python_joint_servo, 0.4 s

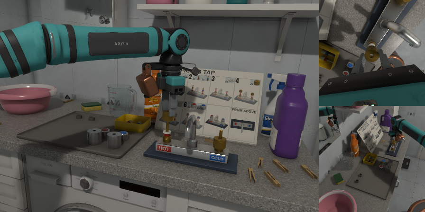R joints 30 10 77 0 93 -170, 664 -343 154, 0 0 -100, -64 -77 0, 39. Camera -70 -622 381, 89 38 -26, 40 -91 4
arm.servo_j([0.518, 0.170, 1.350, 0.001, 1.620, -2.962])
arm.gripper.move(0.039)

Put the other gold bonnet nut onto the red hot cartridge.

arm.servo_j([0.517, 0.165, 1.392, 0.001, 1.583, -2.961])
arm.gripper.move(0.029)
